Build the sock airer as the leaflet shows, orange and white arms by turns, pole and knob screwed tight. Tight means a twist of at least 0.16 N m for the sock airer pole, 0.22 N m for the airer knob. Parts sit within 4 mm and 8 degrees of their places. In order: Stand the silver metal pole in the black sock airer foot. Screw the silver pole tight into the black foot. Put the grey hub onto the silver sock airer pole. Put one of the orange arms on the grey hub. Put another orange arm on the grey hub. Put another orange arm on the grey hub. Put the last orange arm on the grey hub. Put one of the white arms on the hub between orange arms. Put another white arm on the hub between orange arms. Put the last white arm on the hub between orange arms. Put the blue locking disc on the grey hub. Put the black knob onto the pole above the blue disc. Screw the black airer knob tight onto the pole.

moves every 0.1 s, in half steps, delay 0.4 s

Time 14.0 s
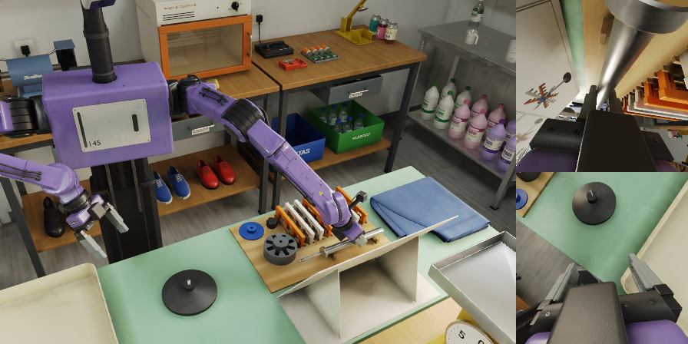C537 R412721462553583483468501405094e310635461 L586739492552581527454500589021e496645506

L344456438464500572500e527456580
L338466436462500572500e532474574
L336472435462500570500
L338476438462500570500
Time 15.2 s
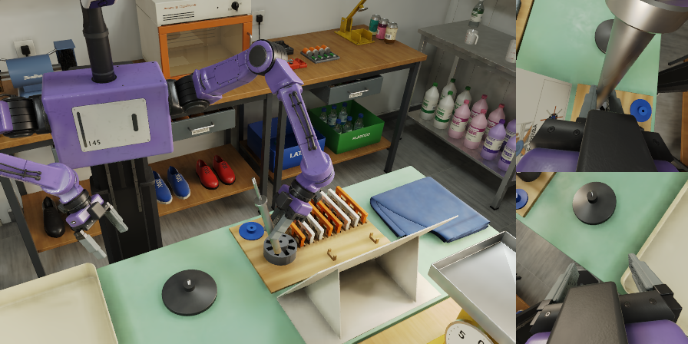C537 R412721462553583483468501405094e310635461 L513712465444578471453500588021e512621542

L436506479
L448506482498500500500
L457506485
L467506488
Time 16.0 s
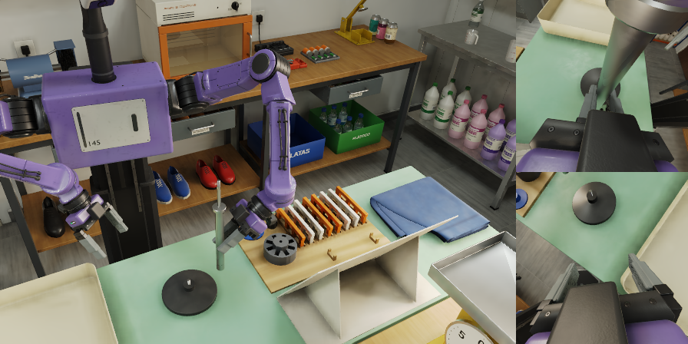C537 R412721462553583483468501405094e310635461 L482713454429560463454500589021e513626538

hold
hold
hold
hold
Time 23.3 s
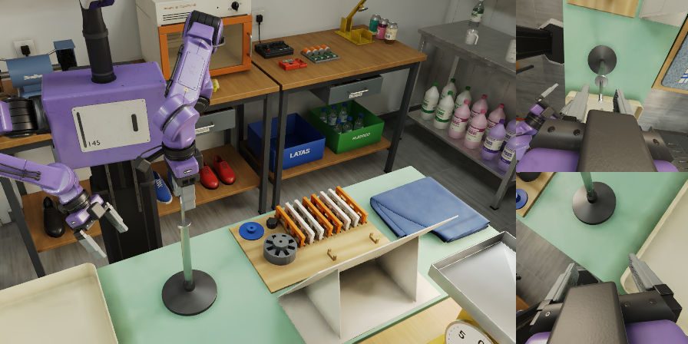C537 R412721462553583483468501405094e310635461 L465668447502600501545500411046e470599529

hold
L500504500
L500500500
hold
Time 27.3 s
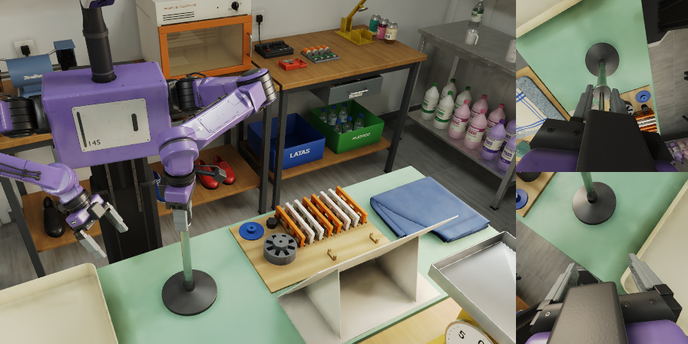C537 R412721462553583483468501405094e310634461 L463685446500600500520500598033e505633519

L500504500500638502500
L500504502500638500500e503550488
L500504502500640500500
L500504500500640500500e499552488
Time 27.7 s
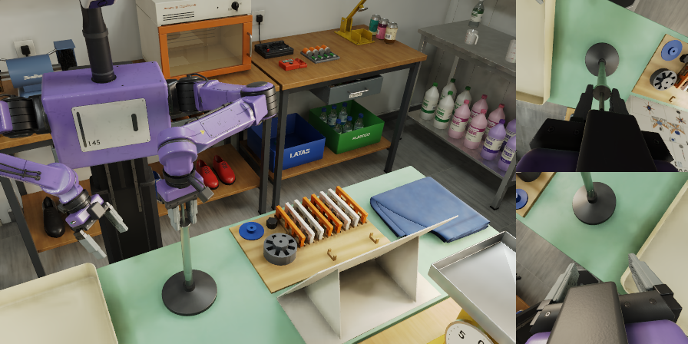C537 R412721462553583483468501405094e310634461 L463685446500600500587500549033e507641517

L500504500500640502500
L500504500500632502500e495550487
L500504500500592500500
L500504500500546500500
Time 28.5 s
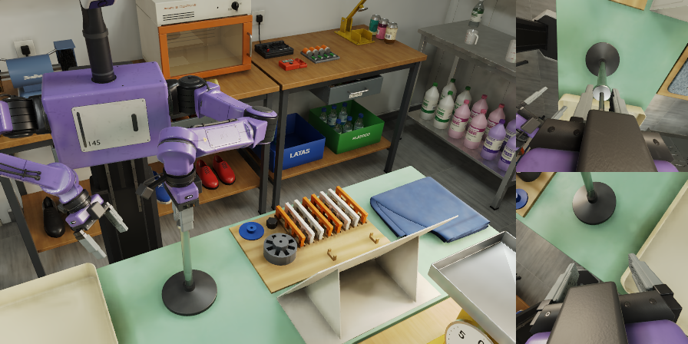C537 R412721462553583483468501405094e310635461 L463686446500600500544500410033e507657513

hold
L500502500
hold
L500498500500474500500
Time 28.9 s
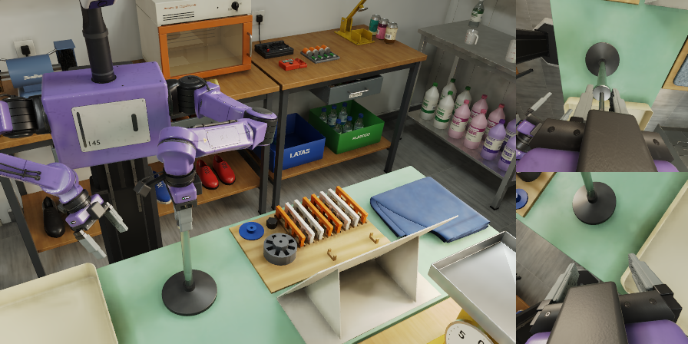C537 R412721462553583483468501405094e310635461 L463686446500600500539500408033e507657513

L500494500500428500500e503474506
L500492500500386500500
L500494500500366500500e503454510
L500496502500362498500
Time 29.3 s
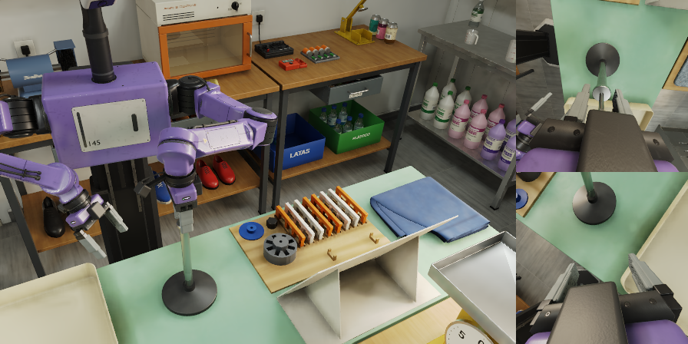C537 R412721462553583483468501405094e310635461 L463686446500600500539500408044e507657513

L500498502500362500500e501456512
L500498500500362500500
L500500500500362500500e497458512
L500498500500362498500
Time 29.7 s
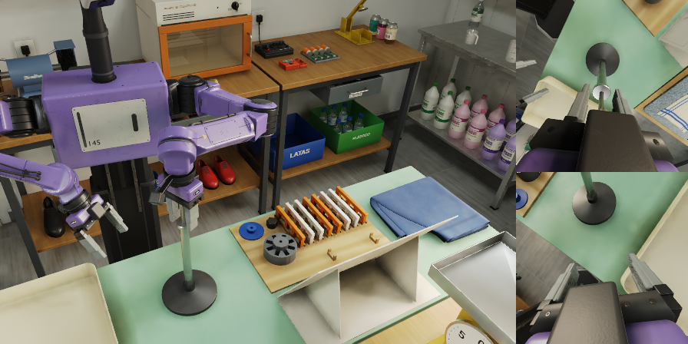C537 R412721462553583483468501405094e310634461 L463685446500600500587500452044e507651515

L500498500500362498500e493456511
L500498500500362500500
L500500500500362500500e489458511
L500500500500362500500
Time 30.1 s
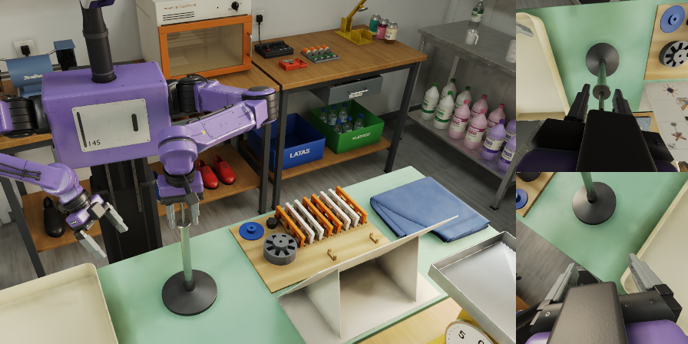C537 R412721462553583483468501405094e310634461 L463685446500600500594500534044e507643517

L500500500500360500500e483458510
L500498500500360500500
L500500502500362500500e481458510
L500498500500362498500
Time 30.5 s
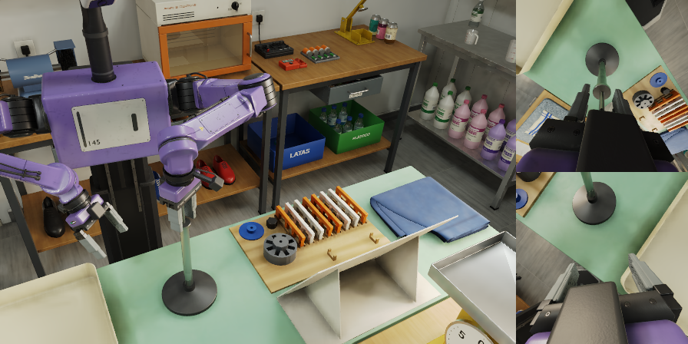C537 R412721462553583483468501405094e310634460 L463685446500600500536500593044e505634519

L500500500500362500500e473456507
L500498500500362500500
L500500500500362500500e469458509
L500498502500362500500
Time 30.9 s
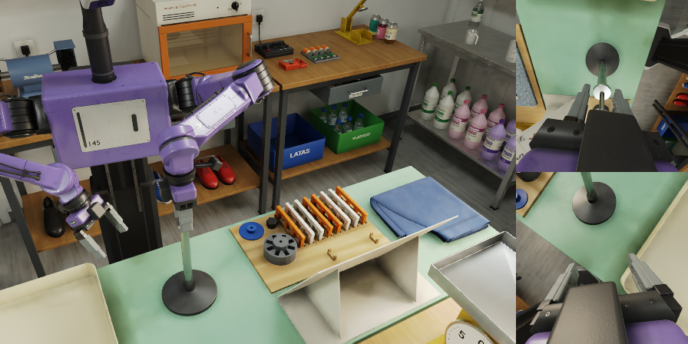C537 R412721462553583483468501405094e310635461 L463685446500600500463500593044e502626521

L500500500500362500500
L500498500500362500500e455458507
L500500500500362500500
L500500500500362500500e451464505
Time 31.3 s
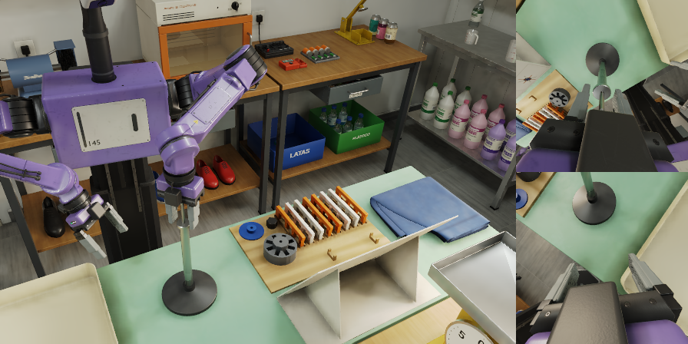C537 R412721462553583483468501405094e310634461 L463685446500600500406500533044e497618522

L500500500500362500500
L500498500500362500500e443468504
L500498500500362500500
L500500502500362500500
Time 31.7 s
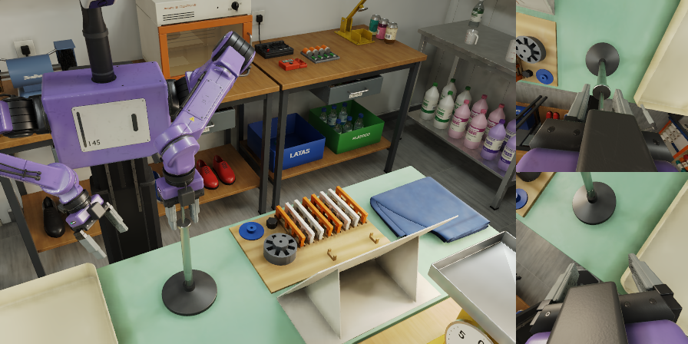C537 R412721462553583483468501405094e310634461 L463685446500600500419500442044e489611524

L500500500500362500500e436476501
L500502500500386500500
L500506500500432500500
L500508500
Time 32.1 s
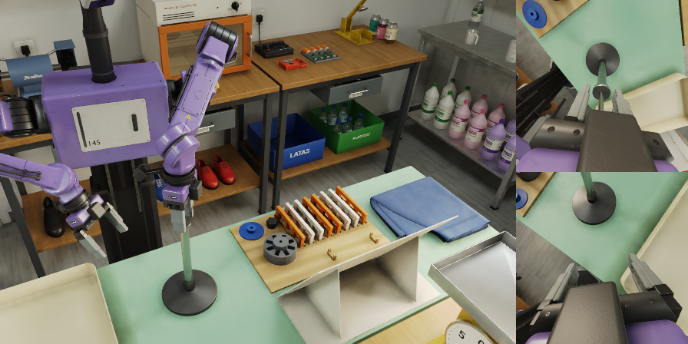C537 R412721462553583483468501405094e310634461 L463685446500600500490500400044e479605525

hold
L500502500500500500487
hold
hold
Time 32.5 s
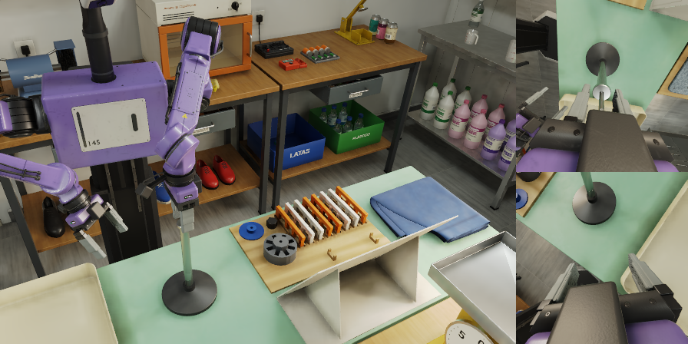C537 R412721462553583483468501405094e310634461 L463685446500600500550500413044e469601525

L500502500
L500502500500526500500
L500502500500572500497e538510500
L500502500500614500500
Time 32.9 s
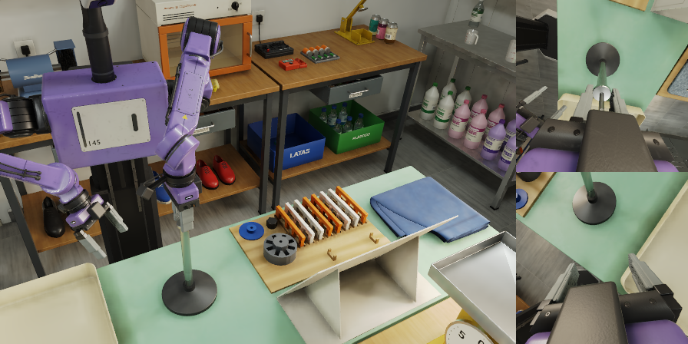C537 R412721462553583483468501405094e310634461 L463686446500600500550500414033e468601525

L500502500500634500500e568526500
L500502500500638502500
L500502500500640502500
L500502500500640502500e563536495
L500502500500640500500
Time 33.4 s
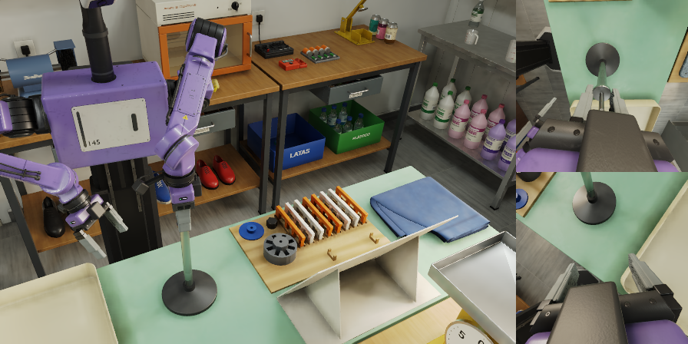C537 R412721462553583483468501405094e310634461 L463686446500600500518500402033e473603524

L500502500500640500500e557544492
L500502500500640500500
L500502500500640502500
L500502500500638502500e543546491
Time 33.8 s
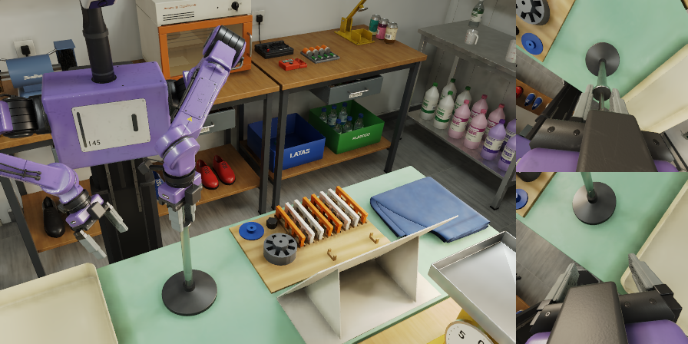C537 R412721462553583483468501405094e310634461 L463686446500600500447500415033e484608524

L500502500500638502500
L500502500500638500500e537550490
L500502500500640500500
L500502500500640500500e531552489
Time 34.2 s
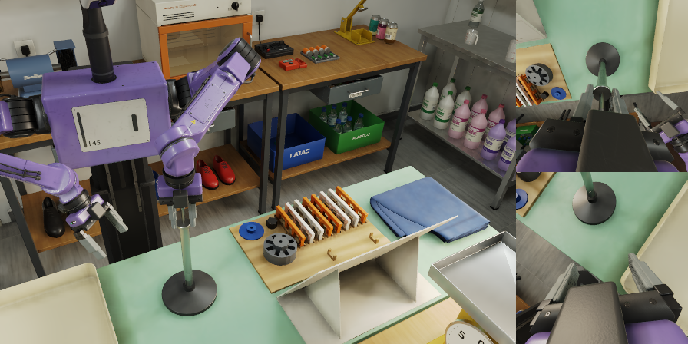C537 R412721462553583483468501405094e310634461 L463686446500600500400500496033e493615523

L500502500500640500500
L500504500500638500500
L500504500500640500500e519548488
L500504500502640500500
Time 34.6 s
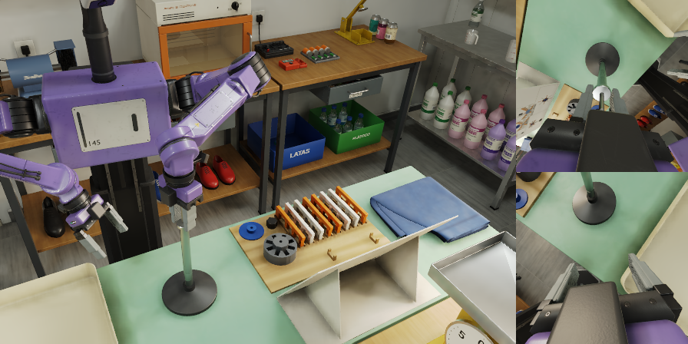C537 R412721462553583483468501405094e310635461 L463686446500600500431500572033e500623521

L500504500502640502500e515550488
L500504500500638502500
L500504500500638502500e513550489
L500504500500638500500
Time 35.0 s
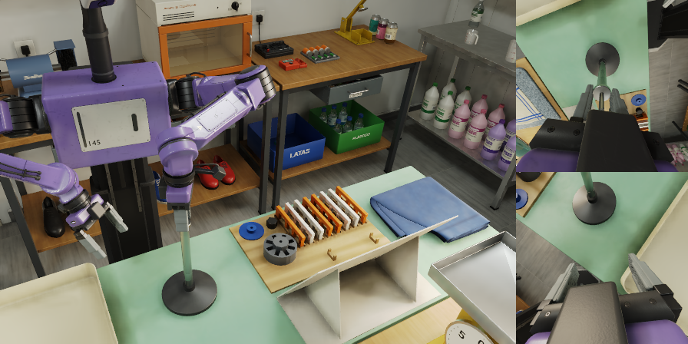C537 R412721462553583483468501405094e310634461 L463686446500600500509500600033e504631520

L500504500500640500500e507550489
L500504500500640500500
L500504500500640500500e503552488
L500504500500640500500
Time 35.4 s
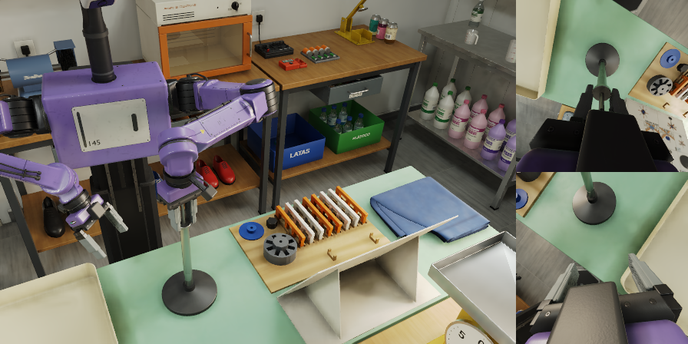C537 R412721462553583483468501405094e310634461 L463686446500600500581500559033e507639518

L500504500500640502500e501554490
L500504500500638502500
L500504500500614500500
L500504500500568500500
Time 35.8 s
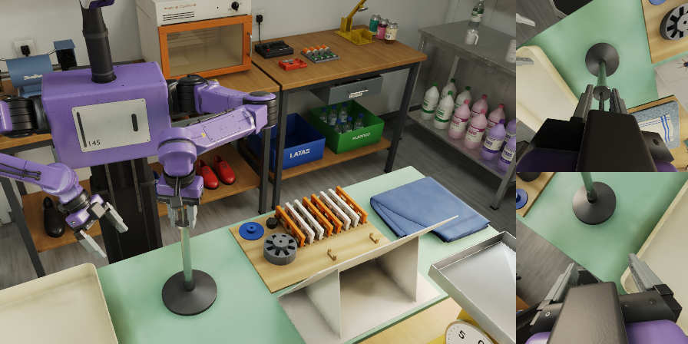C537 R412721462553583483468501405094e310634461 L463686446500600500597500477033e507647516

hold
hold
hold
L500504500502500500511
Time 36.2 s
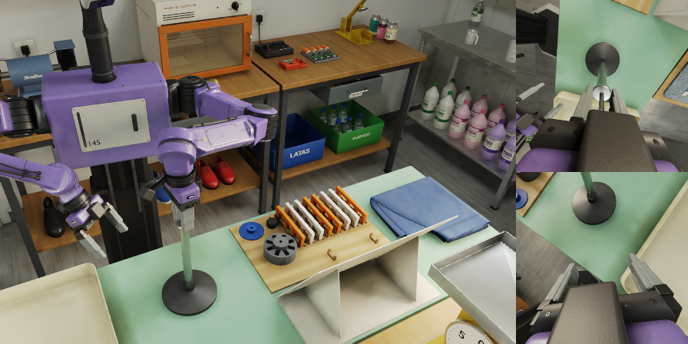C537 R412721462553583483468501405094e310634461 L463686446500600500556500417033e507655514

hold
hold
L500502500
L500502500500492500500e500502500
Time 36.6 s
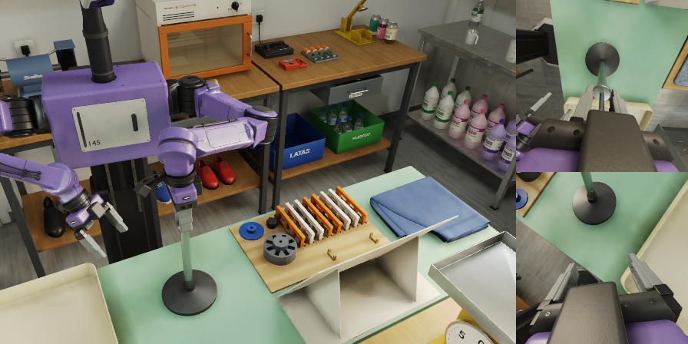C537 R412721462553583483468501405094e310634461 L463686446500600500539500408033e507656514

L500498500500452500500e500488500
L500494500500406500500
L500492500500372500500
L500494500500362498500e501450512
L500496502500360500500
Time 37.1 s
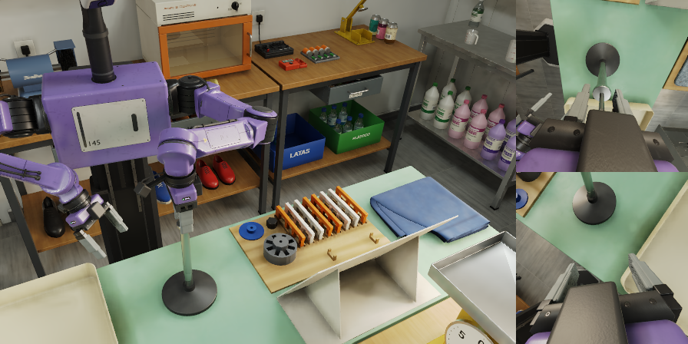C537 R412721462553583483468501405094e310635461 L463686446500600500539500408044e507656513

L500498500500362500500e497458510
L500498500500362500500
L500500500500362500500e495458509
L500500500500362500500
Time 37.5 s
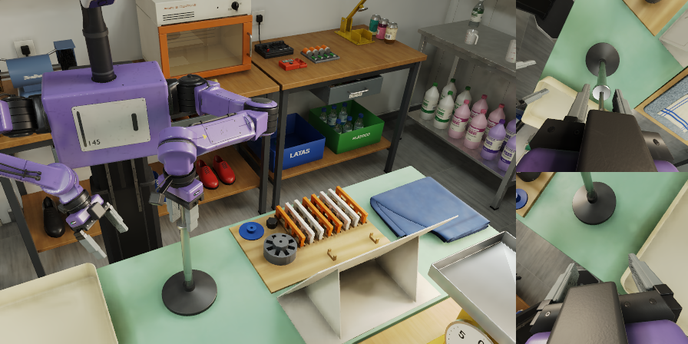C537 R412721462553583483468501405094e310634460 L463685446500600500587500451044e507649515

L500500500500362500500
L500498500500362500500e487454511
L500498500500360500500
L500498502500360500500e485458508
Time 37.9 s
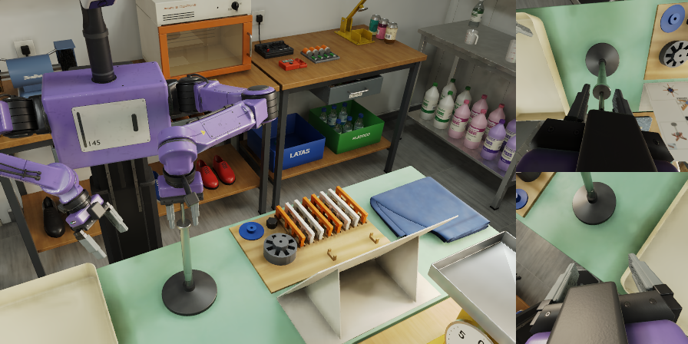C537 R412721462553583483468501405094e310634461 L463685446500600500594500534044e507641517

L500500502500362500500
L500500502502362500500e479458508
L500500500502362500500
L500498498500362500500e471456507
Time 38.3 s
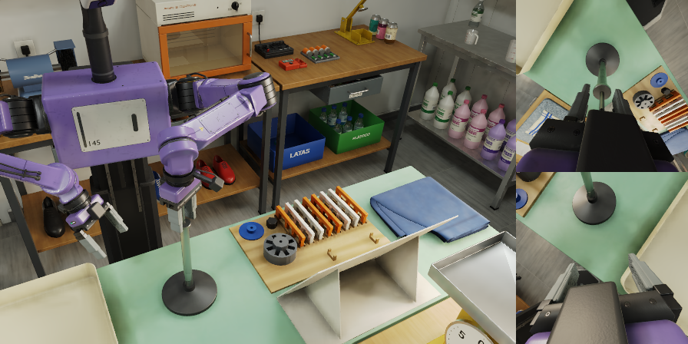C537 R412721462553583483468501405094e310635461 L463685446500600500536500593044e505633519

L500498500500362498500
L500500500500362498500e469456509
L500500502500362500500
L500500500500362500500e463460508
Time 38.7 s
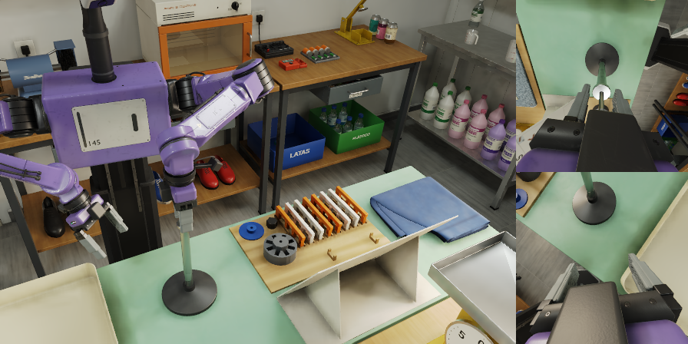C537 R412721462553583483468501405094e310635461 L463685447500600500453500588044e501625521

L500498500500362500500
L500498500500362500500
L500498500500362500500e449460506
L500500500500362500500
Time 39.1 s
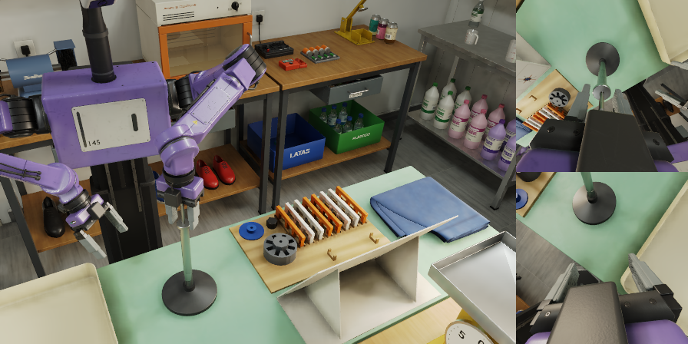C537 R412721462553583483468501405094e310634461 L463685446500600500406500533044e495617522

L500500500500362500500e447468504
L500500500500362500500
L500500500500362500500
L500498500500362500500e436476501
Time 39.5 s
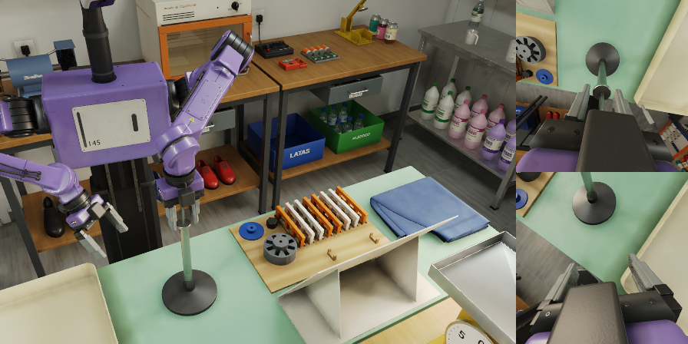C537 R412721462553583483468501405094e310634461 L463685446500600500419500442044e487609524

L500498500500368498500
L500504500500408500500
L500508500500454500500
L500508502
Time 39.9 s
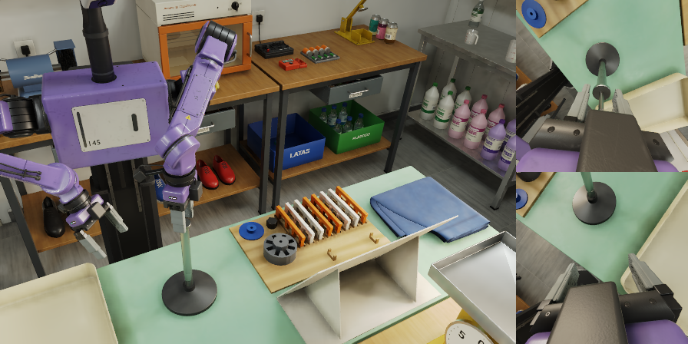C537 R412721462553583483468501405094e310634461 L463685446500600500490500400044e476603525

L500504500500500500487
hold
L500502500
hold
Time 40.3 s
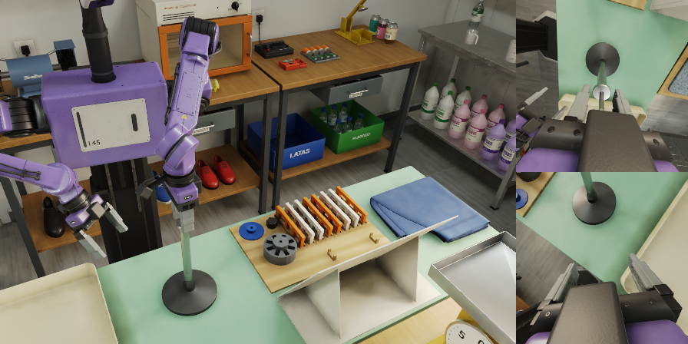C537 R412721462553583483468501405094e310634461 L463686446500600500550500413044e468601525

L502502500500508500500
L500502500500548500497e528506501
L500502500500594500500
L500502500500626500500
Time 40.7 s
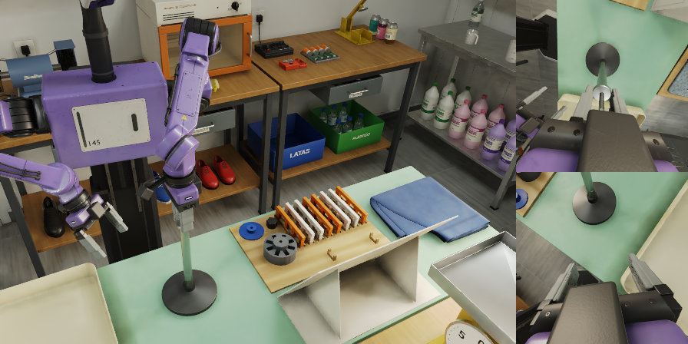C537 R412721462553583483468501405094e310634461 L463686446500600500550500413033e467601524

L502502500500638500500e568526500
L500502500500640500500
L500502500500640502500
L500502500500640502500e561538495
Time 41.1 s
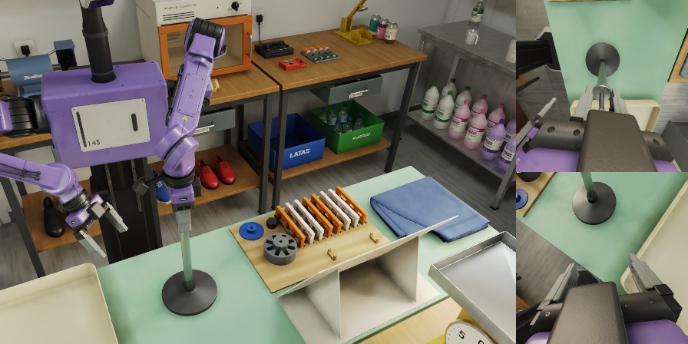C537 R412721462553583483468501405094e310634461 L463686446500600500518500402033e471602524

L500502500500640502500
L500502500500640500500e557544492
L500502500500638500500
L500502500500638500500
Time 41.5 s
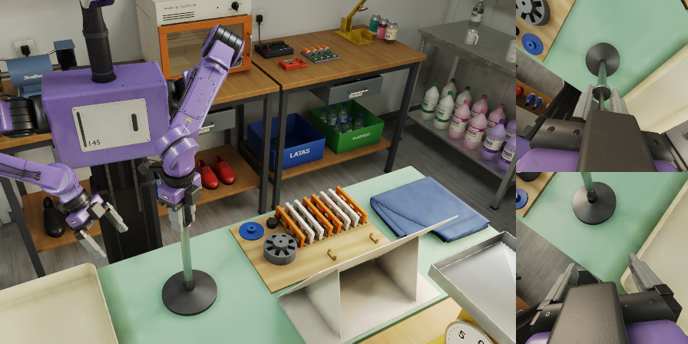C537 R412721462553583483468501405094e310634461 L463686446500600500438500422033e482607524

L500502500500638502500e543548491
L500502500500640502500
L500502500500640502500e537552490
L500502500500640500500
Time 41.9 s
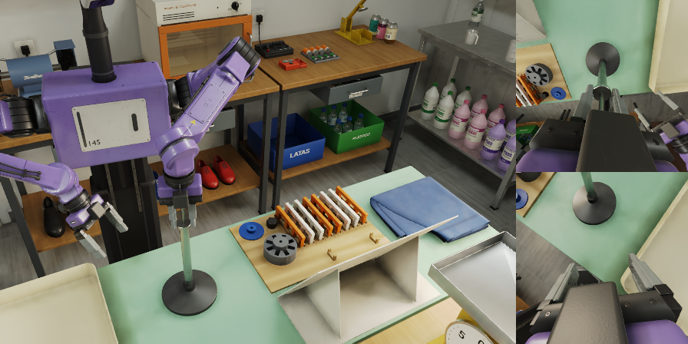C537 R412721462553583483468501405094e310634461 L463686446501600500400501495033e492614523

L500504500500638500500e527550489
L500504500500638500500
L500504500500638500500e524552487
L500504500500640500500
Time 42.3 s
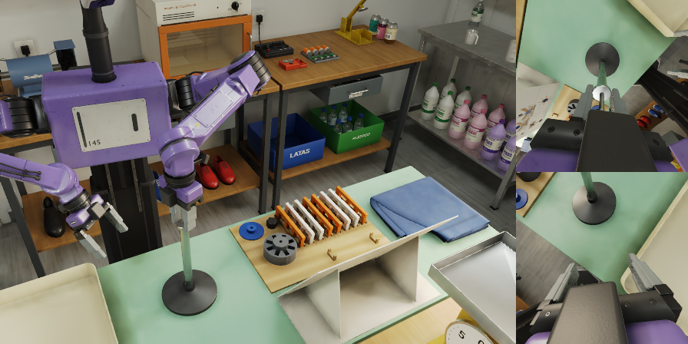C537 R412721462553583483468501405094e310634461 L463686446500600500431500572033e499622522

L500504500500640500500
L500504500500640500500e515548490
L500504500500640500500
L500504500502640500500e509550487
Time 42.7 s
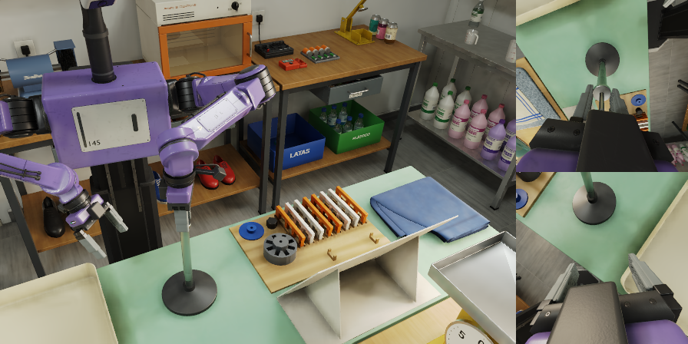C537 R412720462553583483468501405094e310634461 L463686446500600500509500600033e504630520

L500504500502638500500
L500504500500638500500e507550489
L500504502500640502500
L500504502500640502500e503550488
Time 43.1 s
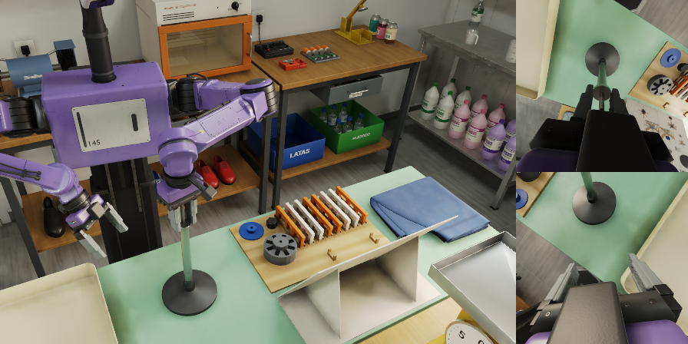C537 R412721462553583483468501405094e310634461 L463686446500600500581500558033e506638518

L500504500500640500500
L500504500500640500500e497550488
L500504500500632500500
L500504500502592500500
